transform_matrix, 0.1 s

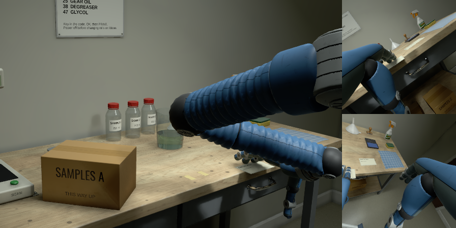R 599 45 1162, 0 0 -100, 100 0 0, 154, tips 26 -17 196, 37 167 198, 7 168 200, -22 168 194. L 643 298 853, 41 26 -88, -74 -48 -48, 154, tips 25 36 189, 40 -195 185, 10 -201 192, -27 -209 175. Camera -716 544 1410, 97 7 -23, 8 -100 3
right matrix: 0.000 1.000 -0.002 0.599 1.000 0.000 -0.002 0.045 -0.002 -0.002 -1.000 1.162; gripper: 0.154; thumb: 0.026 -0.017 0.196; index: 0.037 0.167 0.198; middle: 0.007 0.168 0.200; ring: -0.022 0.168 0.194
left matrix: 0.541 -0.736 0.407 0.643 -0.841 -0.476 0.259 0.298 0.003 -0.482 -0.876 0.853; gripper: 0.154; thumb: 0.025 0.036 0.189; index: 0.040 -0.195 0.185; middle: 0.010 -0.201 0.192; ring: -0.027 -0.209 0.175

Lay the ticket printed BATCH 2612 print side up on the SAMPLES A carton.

left matrix: 0.542 -0.742 0.394 0.644 -0.840 -0.480 0.252 0.300 0.003 -0.468 -0.884 0.859; thumb: 0.024 0.036 0.189; middle: 0.001 -0.199 0.192
